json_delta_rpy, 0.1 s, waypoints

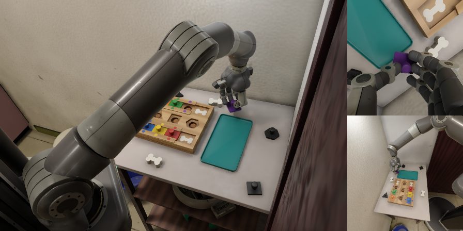R 669 330 92, -1 8 -100, -3 100 8, 17, tips 0 -19 175, 30 15 177, 0 21 179, -30 15 177. Base. Camera 234 -392 914, 16 67 -72, 93 -36 -12

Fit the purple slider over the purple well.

{"arm": {"position": {"x": -28.6, "y": 9.4, "z": -0.6}, "rotation": {"roll": 0.6, "pitch": 0.3, "yaw": 13.0}, "grip": 0.01, "thumb": {"thumb_x": 0.0, "thumb_y": 5.9, "thumb_z": -2.1}, "index": {"index_x": 0.0, "index_y": 0.9, "index_z": 0.7}, "middle": {"middle_x": 0.0, "middle_y": -8.9, "middle_z": -3.0}, "ring": {"ring_x": 0.0, "ring_y": 1.0, "ring_z": 0.7}}}
